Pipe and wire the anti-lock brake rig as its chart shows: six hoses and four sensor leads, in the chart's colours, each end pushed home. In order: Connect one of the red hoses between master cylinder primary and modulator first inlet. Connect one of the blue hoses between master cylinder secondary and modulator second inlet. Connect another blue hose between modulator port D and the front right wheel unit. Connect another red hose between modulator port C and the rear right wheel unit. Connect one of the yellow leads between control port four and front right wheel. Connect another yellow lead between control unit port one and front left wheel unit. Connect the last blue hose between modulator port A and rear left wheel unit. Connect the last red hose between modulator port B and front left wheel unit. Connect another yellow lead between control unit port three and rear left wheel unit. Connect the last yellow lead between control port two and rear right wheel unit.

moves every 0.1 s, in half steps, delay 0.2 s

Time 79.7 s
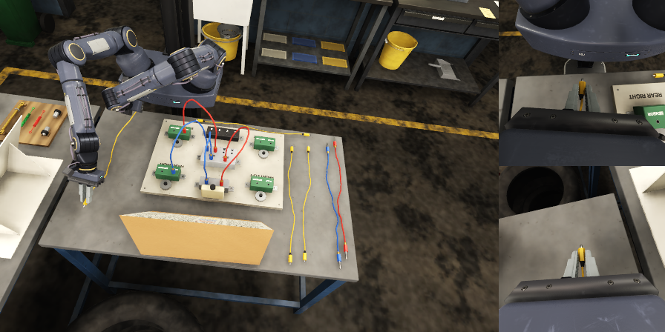C556 R379772385487586451403500525012e362683480 L409758498516579559596501472012e468671474

R533482556524526492500 L592448497487538506500e566446537
R534482555524526489500 L588452497486536508500e567450543
R535482553525526487500 L583456496486534508500
R533482549523526486500 L579460496485534509500
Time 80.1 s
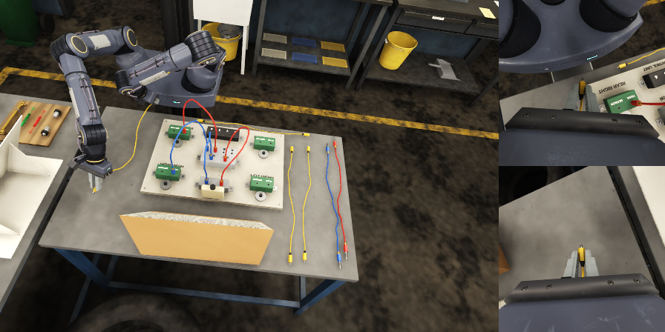C556 R386768398486594470410500543012e365679481 L429747497527585545585501447012e484659483

R534486548521528485500 L577464495486534510500
R535484546521528485500 L573468494487534513500
R534486540520528484500 L565474494486532515500
R533488538518528483500 L559478493485530516500
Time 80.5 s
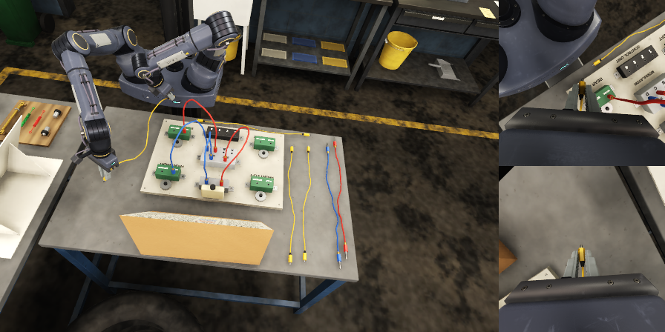C556 R394764408492599489420500560012e366678481 L446739495529591528569500428012e499649497

R532488535519528481500 L555482492486528517500
R533488530517530480500 L548488492487526520500
R533490526515530481500 L543494492489524521500
R535488523513530480500 L540498490489522521500
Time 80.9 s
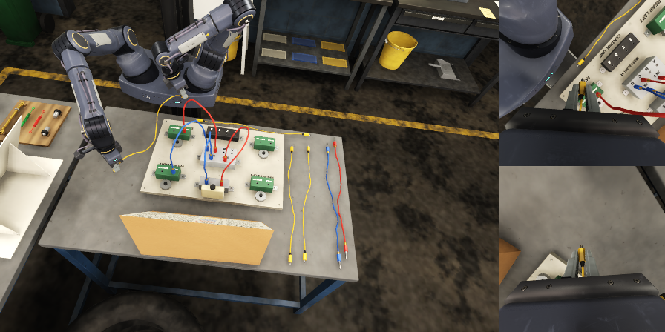C556 R401762416504600503435500576012e366679481 L459735493521597512551500414012e510642520

R533490519512528481500 L536502492490520522500
R533490516510526480500 L533504490490520522500
R534490514507526481500 L531506489490518522500
R533492512507528481500 L531510489491516525500
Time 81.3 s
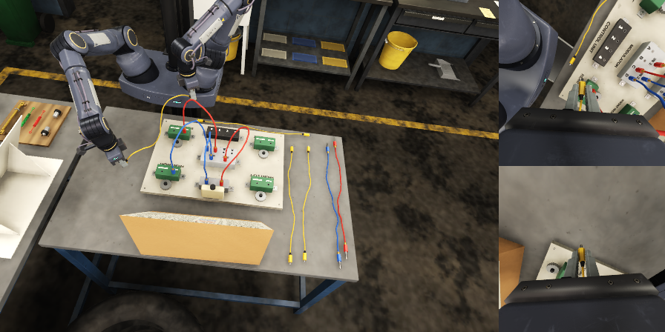C556 R408760420518598510452500588012e364679481 L467735491507600504538501408012e510638539

R534492510507528481500 L531512489492516528500
R535492508506528480500 L529516488493514526500
R536492506504528479500 L529518488493514526500
R537492505503530481500 L526520488492514528500
